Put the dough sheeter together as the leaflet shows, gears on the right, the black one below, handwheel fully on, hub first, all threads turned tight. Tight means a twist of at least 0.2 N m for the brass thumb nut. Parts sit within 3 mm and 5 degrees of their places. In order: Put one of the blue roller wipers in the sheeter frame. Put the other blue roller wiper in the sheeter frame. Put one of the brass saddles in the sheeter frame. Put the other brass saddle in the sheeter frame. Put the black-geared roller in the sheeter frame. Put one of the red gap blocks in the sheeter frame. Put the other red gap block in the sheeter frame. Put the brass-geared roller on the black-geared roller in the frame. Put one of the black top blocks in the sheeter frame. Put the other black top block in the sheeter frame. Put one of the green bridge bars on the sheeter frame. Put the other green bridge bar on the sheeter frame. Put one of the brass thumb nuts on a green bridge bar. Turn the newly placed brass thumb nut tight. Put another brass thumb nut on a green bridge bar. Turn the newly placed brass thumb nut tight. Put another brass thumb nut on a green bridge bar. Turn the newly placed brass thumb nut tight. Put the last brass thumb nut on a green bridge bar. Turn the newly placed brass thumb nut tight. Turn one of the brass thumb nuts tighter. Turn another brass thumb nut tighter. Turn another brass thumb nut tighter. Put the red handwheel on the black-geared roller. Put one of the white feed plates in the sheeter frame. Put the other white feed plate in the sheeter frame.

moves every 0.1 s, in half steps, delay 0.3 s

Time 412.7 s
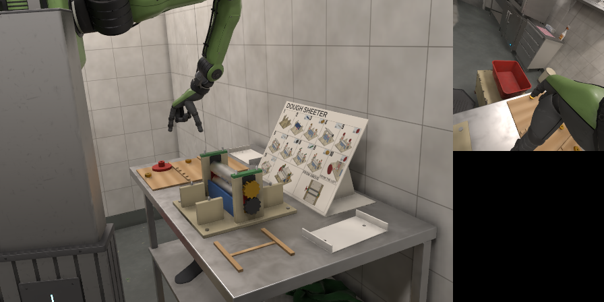C516 R459575589500600492409503540072t515488623i516606624m506543574r490541566e503465554

B500500513
hold
hold
B500500500
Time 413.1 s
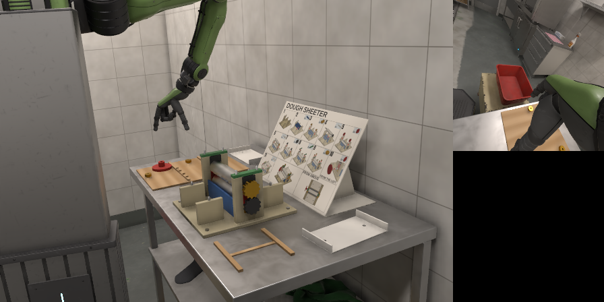C516 R447576596501600492405503530072t515488623i516606624m506543574r490541566e496465566

hold
hold
hold
hold
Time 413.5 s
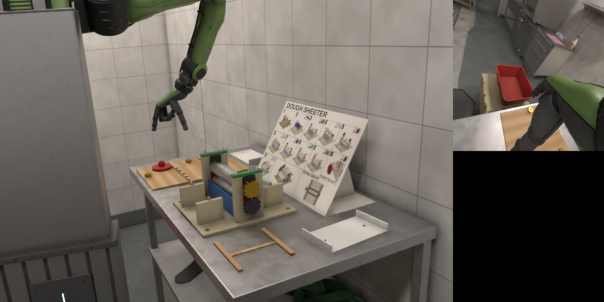C516 R447576596501600492404503529072t515488623i516606624m506543574r490541566e495465567

R512492518508504498500t500511502i500489502
R523486542516510499500t500518502i500482502
R536480562524516499500i500484501
R544474572528520498500t500511500i500488500
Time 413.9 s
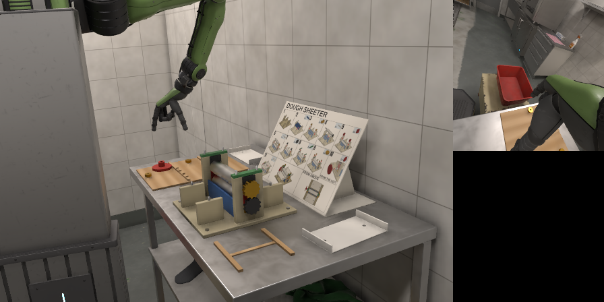C516 R447576596501600492404503529072t515488623i516606624m506543574r490541566e495465567

R549470575530522498500t500511500i500489500
R552468573530522496500t500513500i500488500
R556464570528522496500t500504500i500497500
R557462566528524496500t500507499i500494499m500500498r500500498
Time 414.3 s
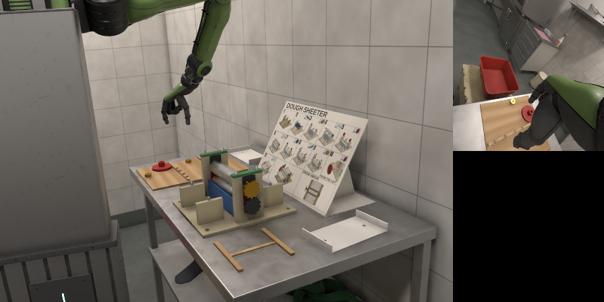C516 R455571612503599511409498542043t515507625i516585625m506543574r490541566e501467559

R560462561528524498500t500502500i500498500m500500501r500500501
R565460556528526498500t500503500m500500501
R566460551526526498500t500502500i500497500m500500501r500500501
R567460547526526498500t500507499i500492499m500500498r500500498
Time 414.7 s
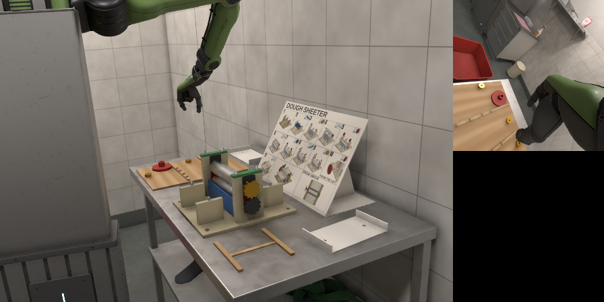C516 R466564627508596528416491554030t515515625i516577625m506543573r490541565e504469554

R570462542524528499500t500501500i500501500m500501500r500499500
R571464538522530499500t500499500m500500501
R573466534522530499500r500500501
R574468529522530499500
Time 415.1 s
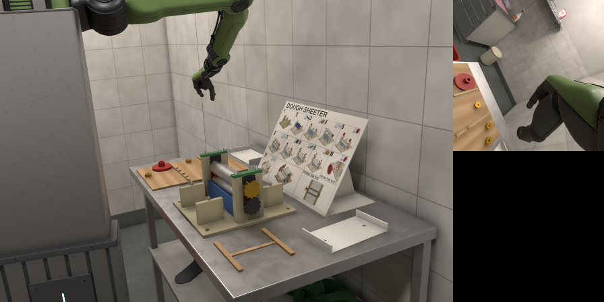C516 R482555641517587546430478568021t515521624i516570625m507543573r490541565e509477545

R575470525521530502500t500499500
R576474519519532502500
R574482513517532503500
R572486509517532504500
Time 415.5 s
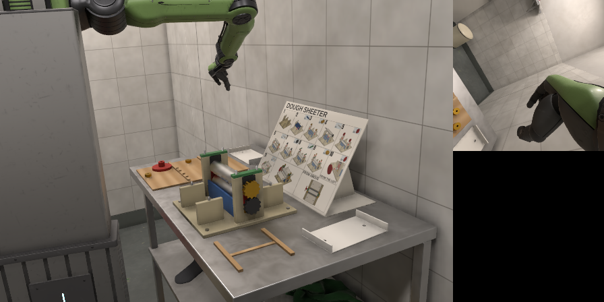C516 R499547650529579554446467578025t515519624i516575625m507543575r490540566e511486540

R569492506516532507500
R566498504514534507500
R562506501512534508500
R555514500510534510500
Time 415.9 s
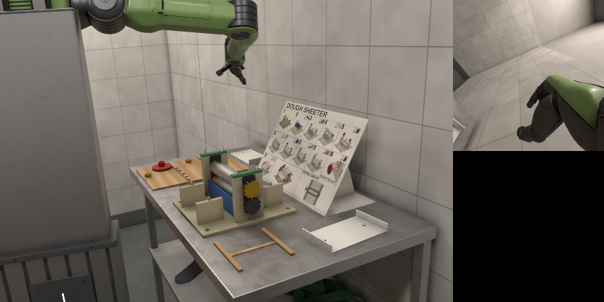C516 R513543653538574555465457583026t515519624i516575625m507543575r490540566e511494537

R549522498507534513500
R541530499505534513500
R531538502503532516500
R519544502500530518500
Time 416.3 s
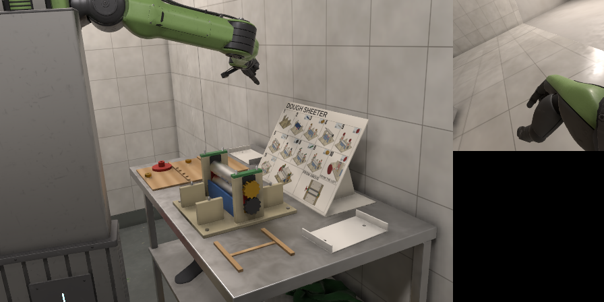C516 R527545654546573550490448585026t515519624i516575625m507543575r490540566e508506537

R505550505498530519500
R492554510496528521500
R475560516493526524500
R461560519491522526500
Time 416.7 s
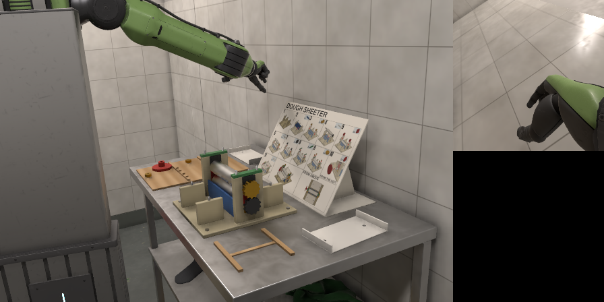C516 R535555654548579539520447582026t515519624i516575625m507543575r490540566e498522543

R443558522489518527500
R429554523487516527500
R418546526487512527500
R412538527487506525500
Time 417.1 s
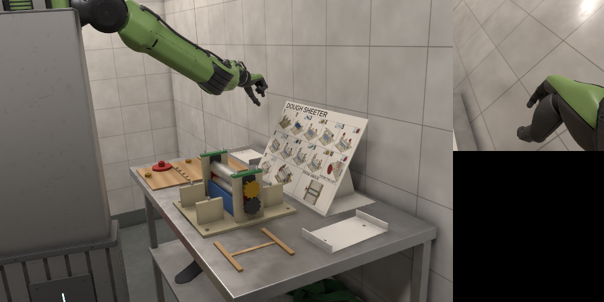C516 R529567657540588527542456579026t515519624i516575625m507543575r490540566e489530551

R410530527487504523500
R408524528488502521500
R403516527488498519500
R405510524488496519500
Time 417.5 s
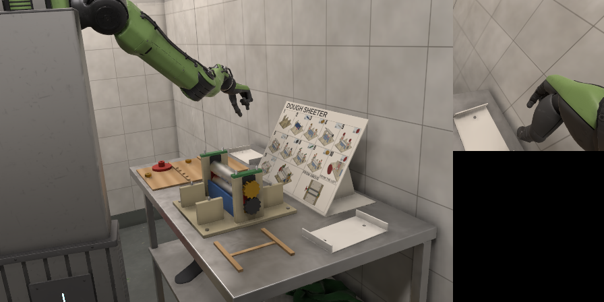C516 R508579664521597514557476578026t515519624i516575625m507543575r490540566e471535566

R414504520491498516500
R428500515493496514500
R445498512494496509500
R462496506495498507500
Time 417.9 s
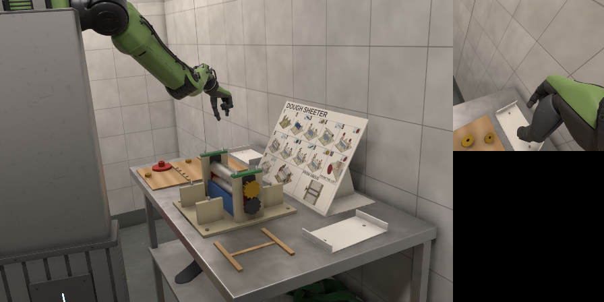C516 R487583670507600505559492580026t515519624i516575625m507543575r490540566e460534574

R480498502
hold
hold
hold
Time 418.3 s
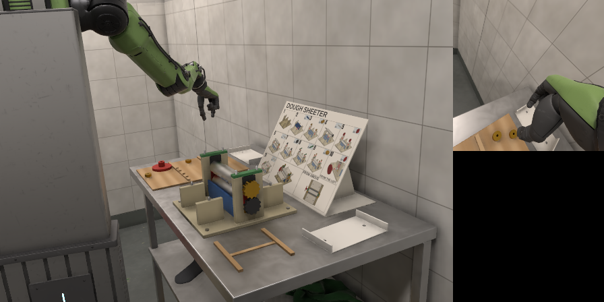C516 R475583673500600501558499582026t515519624i516575625m507543575r490540566e455532578

R501502496
R501512496e500512502
R501526496e500526502
R503538497e498536502
R503548497e498540502
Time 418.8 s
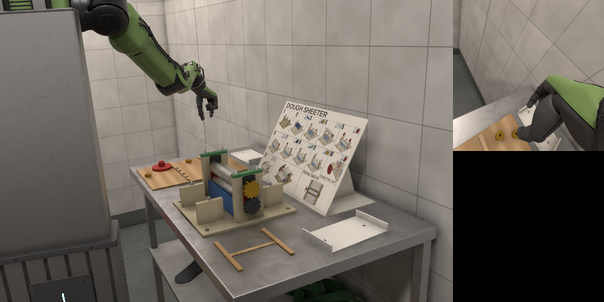C516 R475583673500600501558500582026t515519624i516575625m507543575r490540566e455532578

R502550498e498542502
R499548496e498542502
R499540496e498540502
R501538496e500540502
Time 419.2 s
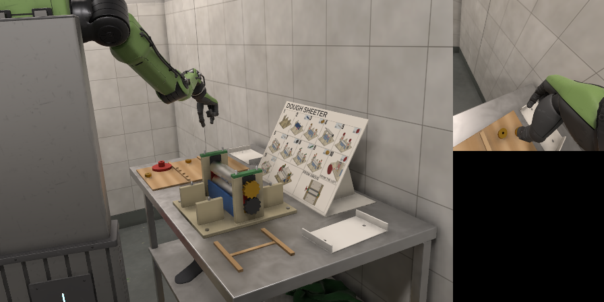C516 R475591673500600501558500582026t515519624i516575625m507543575r490540566e455540578

R502540498e500540502
R503544497e498542502
R502544498e500542502
R501542496e500542500
